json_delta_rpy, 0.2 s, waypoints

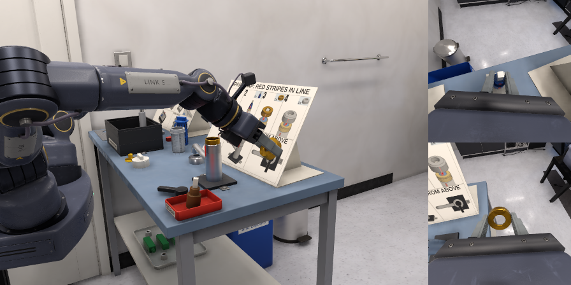R 616 -296 158, 75 13 -65, 17 -99 0, 49. L 713 376 64, 72 -11 -68, -15 -99 0, 22. Base. Camera 320 -995 377, 23 94 -26, 97 -24 -4

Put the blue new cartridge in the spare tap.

{"right": {"position": {"x": 0.0, "y": 0.0, "z": 0.2}, "rotation": {"roll": 0.1, "pitch": 0.0, "yaw": 0.0}, "grip": 0.36}, "left": {"position": {"x": -4.2, "y": 0.6, "z": 26.9}, "rotation": {"roll": 0.0, "pitch": -0.1, "yaw": 0.0}, "grip": 0.00}, "base": {"forward": 0.0, "left": 0.1, "turn_left": 0.0}}
